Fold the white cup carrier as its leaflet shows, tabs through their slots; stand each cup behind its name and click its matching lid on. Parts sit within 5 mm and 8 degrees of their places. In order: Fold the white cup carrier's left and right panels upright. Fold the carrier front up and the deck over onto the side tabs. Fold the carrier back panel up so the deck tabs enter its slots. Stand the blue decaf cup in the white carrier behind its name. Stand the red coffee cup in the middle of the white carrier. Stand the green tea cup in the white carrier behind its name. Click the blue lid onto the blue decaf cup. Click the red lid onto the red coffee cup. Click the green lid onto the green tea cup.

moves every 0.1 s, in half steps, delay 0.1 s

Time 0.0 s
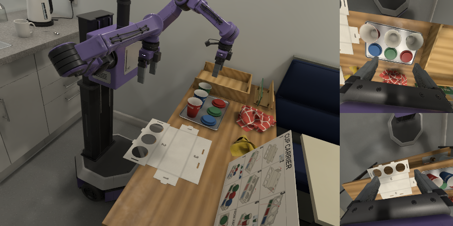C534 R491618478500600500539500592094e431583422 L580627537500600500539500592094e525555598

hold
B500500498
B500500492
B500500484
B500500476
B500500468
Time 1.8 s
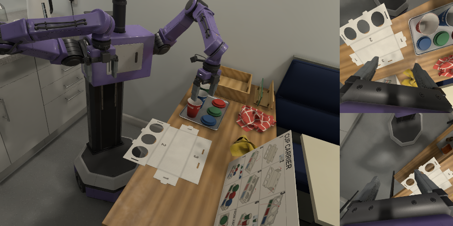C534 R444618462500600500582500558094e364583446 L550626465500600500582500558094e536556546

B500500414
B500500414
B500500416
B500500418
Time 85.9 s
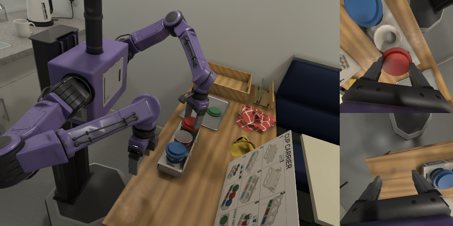C534 R497646382500600500533500595082e428604336 L544650450500600501456499590070e514569524

L468492447
L485496475
hold
L498500499
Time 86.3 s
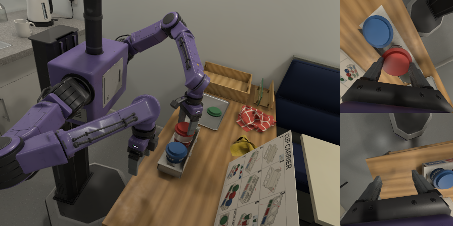C534 R497646382500600500533500595082e428604336 L538648439500600500456499590070e512569515

hold
hold
hold
L503524504
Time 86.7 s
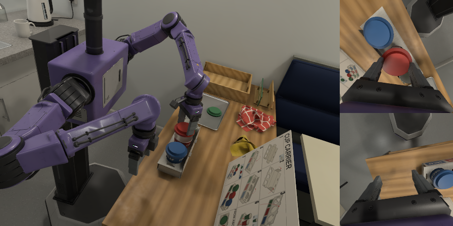C534 R497645382500600500533500595082e428604336 L537648438500600500456500590070e512569515

L505546504
L505556504
L504548502
L502536501e512516497
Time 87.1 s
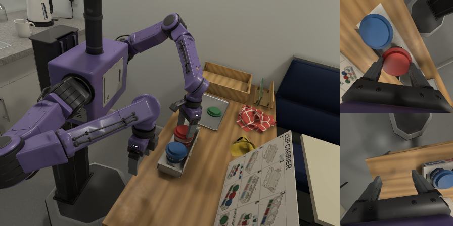C534 R497645382500600500533500595082e428604336 L538654439500600500456500590070e513571514

L499530502
L497530501
L500530500
L499534502
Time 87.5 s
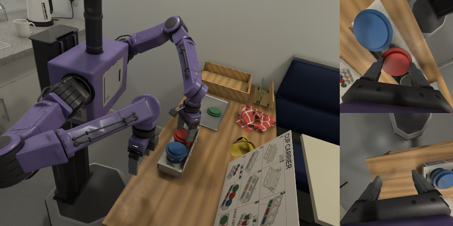C534 R497645382500600500533500595082e428604336 L538658439500600500456500590070e514572514

L500534500
L500532500
hold
hold
